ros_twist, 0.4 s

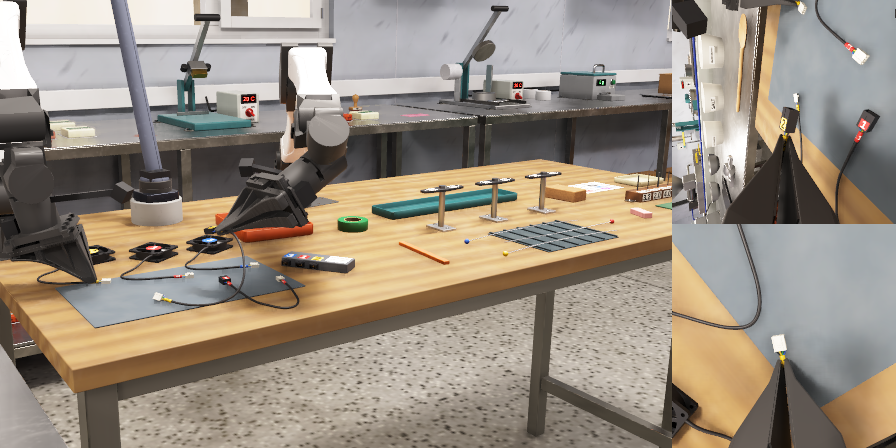R 307 -270 14, 8 22 -97, 84 -54 -6, 3. L 447 -124 90, -5 -86 -50, 9 50 -86, 3. Camera 1400 -715 369, -74 63 -24, 64 76 1

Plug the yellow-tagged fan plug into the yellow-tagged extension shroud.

right_twist: {linear: {x: -0.010, y: 0.013, z: 0.067}, angular: {x: 0.14, y: -0.02, z: 0.11}}
right_gripper: {position: 0.000}
left_twist: {linear: {x: -0.084, y: -0.003, z: 0.017}, angular: {x: 0.23, y: -0.06, z: 0.52}}
left_gripper: {position: 0.000}
